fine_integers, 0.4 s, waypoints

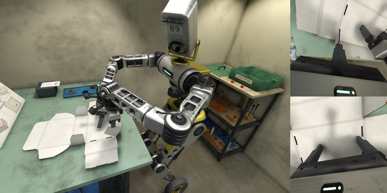R 506 -35 23, 28 1 -96, -2 -100 -2, 108. L 447 119 101, -2 -13 -99, 0 -99 13, 0. Base. Camera 530 660 599, -35 -78 -52, -93 37 7
50606,-3525,2333,-30919,339,-4449,10777,44693,11927,10127,30148,-34,-255,0,0,0,0

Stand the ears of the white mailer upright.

50182,-3630,497,-31144,90,-4119,10836,53599,11671,11782,29918,143,1757,0,-6,6,6
